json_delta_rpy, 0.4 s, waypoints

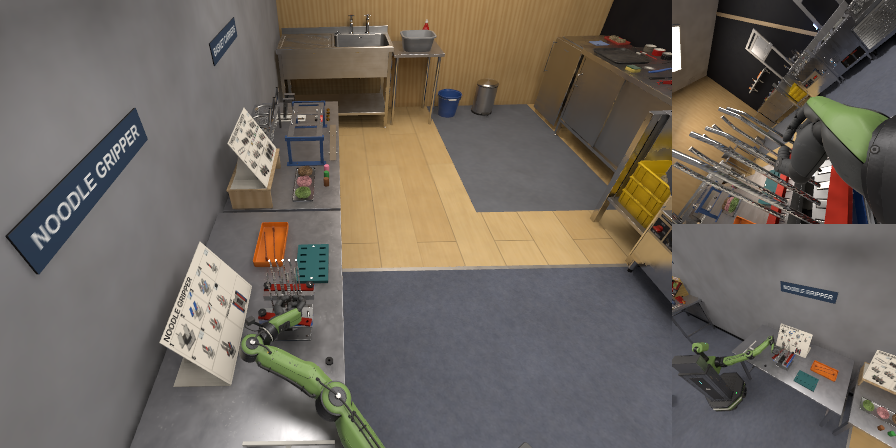R 28 -837 984, -54 -84 -7, -84 55 0, 3, tips 17 34 107, 18 59 108, 7 43 66, -11 42 59. Base. Camera 324 -84 1973, -41 -64 -65, -83 55 -2

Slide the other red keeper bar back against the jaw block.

{"arm": {"position": {"x": 7.9, "y": 12.5, "z": 6.9}, "rotation": {"roll": -0.2, "pitch": -0.1, "yaw": -1.1}, "thumb": {"thumb_x": 0.0, "thumb_y": -0.2, "thumb_z": 0.1}, "index": {"index_x": -0.2, "index_y": 0.4, "index_z": -1.0}, "middle": {"middle_x": 0.0, "middle_y": -0.3, "middle_z": 6.6}, "ring": {"ring_x": 1.0, "ring_y": -1.2, "ring_z": 6.4}}, "base": {"forward": 0.2, "left": 0.0, "turn_left": 0.0}}
